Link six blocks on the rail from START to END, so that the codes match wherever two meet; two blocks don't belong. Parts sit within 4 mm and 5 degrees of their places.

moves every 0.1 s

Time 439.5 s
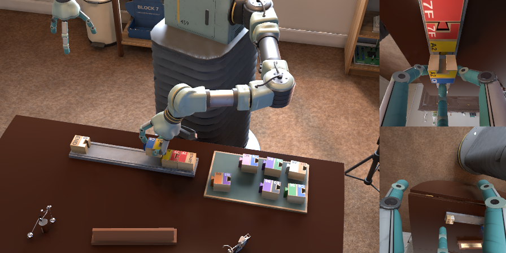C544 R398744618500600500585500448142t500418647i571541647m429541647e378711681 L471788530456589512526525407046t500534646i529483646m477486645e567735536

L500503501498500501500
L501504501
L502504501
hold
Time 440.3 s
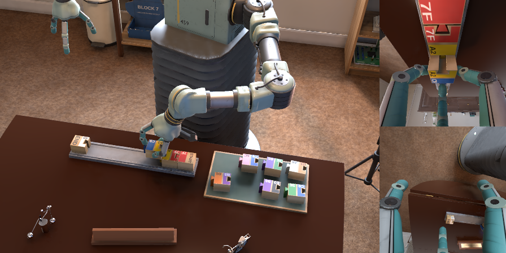C544 R398744618500600500585500448142t500418647i571541647m429541647e378711681 L471790530455589510526523406046t500534646i529483646m477486645e567736537

L502506501
L502510501
L501512501
L501514501
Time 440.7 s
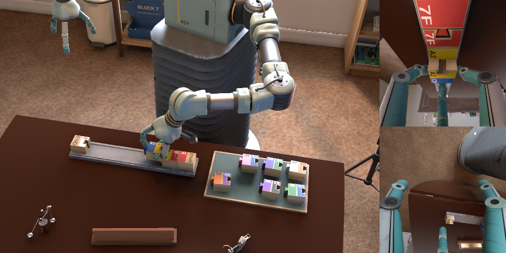C544 R398744618500600500585500448142t500418647i571541647m429541647e378711681 L472793530455589509526523406046t500534646i529483646m477486645e568738537

L500514501
L501512501499500499500
L500510501
hold
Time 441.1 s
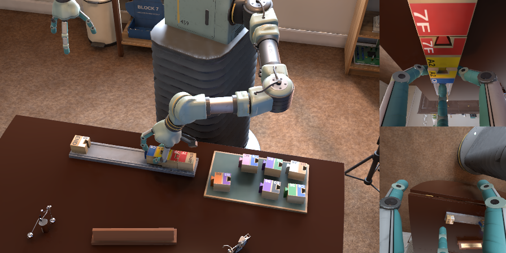C544 R398744618500600500585500448142t500418647i571541647m429541647e378711681 L472798530456589509526522406046t500534646i529483646m477486645e567740537

L500503500
L501500500
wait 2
Lt500494498i493508497m502502499
Lt500499500i499500500m501500500
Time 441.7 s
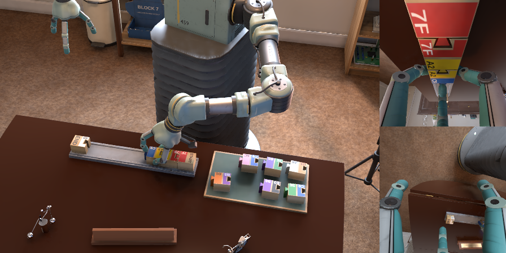C544 R398744618500600500585500448142t500418647i571541647m429541647e378711681 L472798530456589509526522406047t500534646i529483646m477486645e567741537

L501498501t500501500i501499500m499499500
L501497501t500502500i503499500m497498500
L501492501t500504500i504499500m496498500
L502485500t500507500i506498500m490495501e498488498
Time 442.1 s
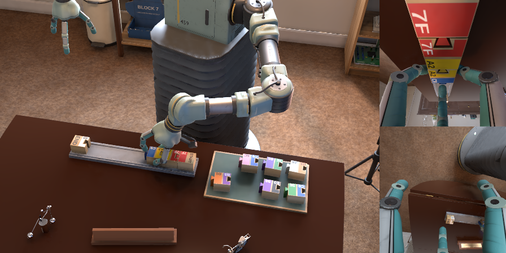C544 R398744618500600500585500448142t500418647i571541647m429541647e378711681 L472798530456589509526522406053t500537646i532481647m475485645e567740537

L509471498t500505500i504498500m491495501e506481498
L520462495t500502500m493496501
L542464487m496498500
L563474480
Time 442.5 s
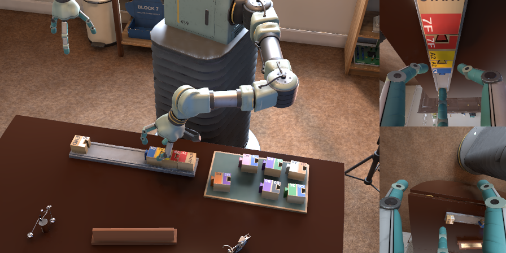C544 R397744618500600500585500448142t500418647i571541647m429541647e378711681 L476789528456589508526522406065t500541646i535479646m466480646e571734537

L580486474500499499500
L587493472
L589497472500499499500
L589498472500499499500
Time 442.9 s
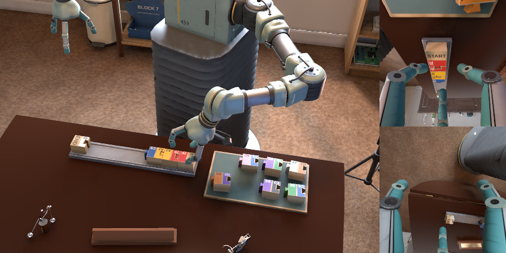C544 R398744618500600500585500448142t500418647i571541647m429541647e378711681 L501786520457590508527521406066t500541646i536479646m465480646e592732541

L589499472
L589499472500498498500
L589499471
L589499472500498498500
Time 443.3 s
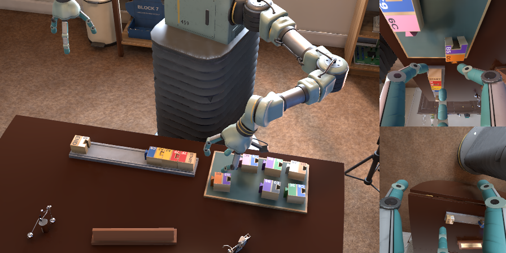C544 R398744618500600500585500448142t500418647i571541647m429541647e378711681 L525786512457590507528521406066t500541646i536479646m465480646e609730550

L589499472
L589500472500499498500
L588502472
L586505472500499498500
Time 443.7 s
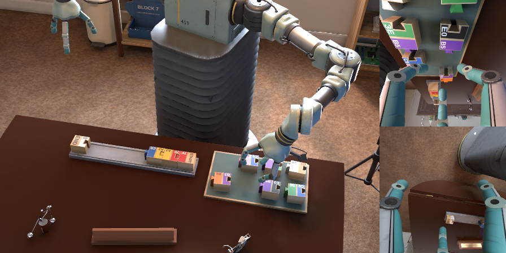C544 R398744618500600500585500448142t500418647i571541647m429541647e378711680 L556786502459591507530521407066t500541646i536479646m465480646e619729557

L580509475
L570512478
L554511484
L537508489
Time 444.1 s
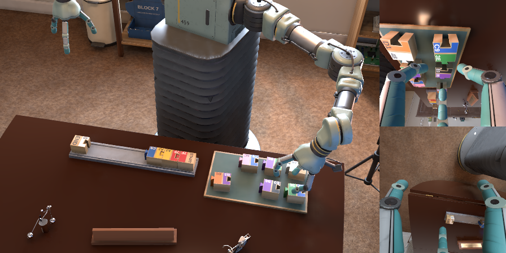C544 R398744618500600500585500448142t500418647i571541647m429541647e378711680 L579789494459591507531521407066t500541646i536479646m465480646e620730558

L521504495
hold
hold
hold
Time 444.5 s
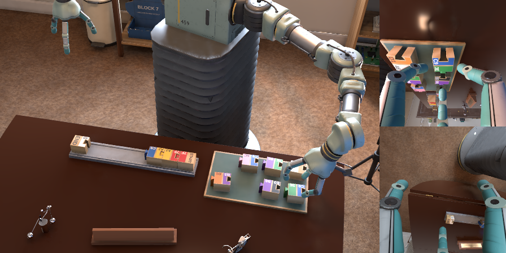C544 R398744618500600500585500448142t500418647i571541647m429541647e378711680 L584791492460591507531520407066t500541646i536479646m465480646e620730558

hold
hold
hold
L499498501
L498498501
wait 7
L499501502
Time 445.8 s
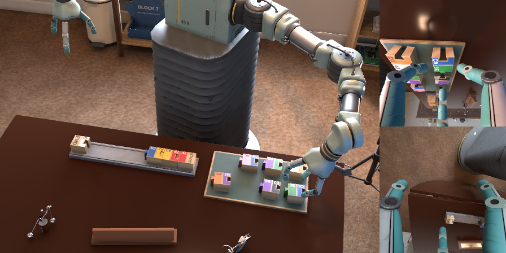C544 R398744618500600500585500448142t500418647i571541647m429541647e378711680 L584791492460591507531520407066t500541646i536479646m465480646e620730558

L498505502
L497512502500499500500e497501497
L496518502t500496500i497502500m503502500
L496520502t500493500i494504500m506503500
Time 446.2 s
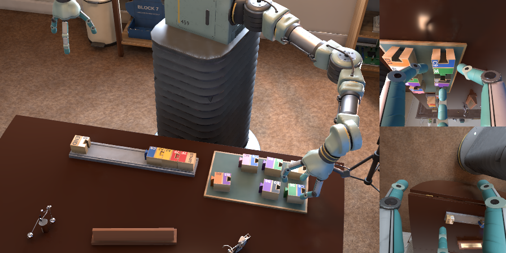C544 R398744618500600500585500448142t500418647i571541647m429541647e378711680 L583794492460591507532521407065t500540646i535480646m465480646e620730557

L496519502t500496499i495503499m505503499
L496515502t500498500i498501500m502501500
L497511502t500501500m503502500
L498506502m503502501
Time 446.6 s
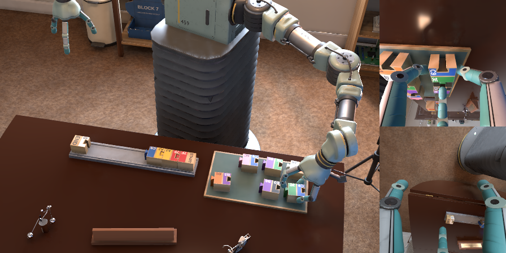C544 R398744618500600500585500448142t500418647i571541647m429541647e378711680 L582800493460591506532521407056t500536646i531482646m470482646e619732557

hold
Lt500495499i494504499m504502499
Lt500490498i487508496m510506496
Lt500486496i483510494m515509494
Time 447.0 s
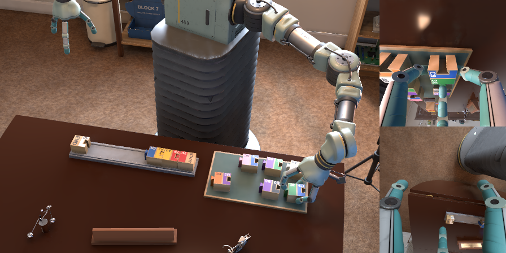C544 R398744618500600500585500448142t500418647i571541647m429541647e378711680 L582801493460591506532521407050t500535646i529483646m474485646e619732557

Lm513508495
Lt500486496i484512494
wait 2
L500493501
L500486501
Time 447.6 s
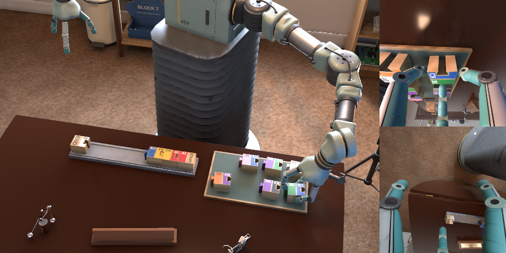C544 R398744618500600500585500448142t500418647i571541647m429541647e378711680 L582801493460591506532520407047t500534646i528482646m476486645e619732557

L499472501
L495459503i485513494m512506496
L478453508
L458455515
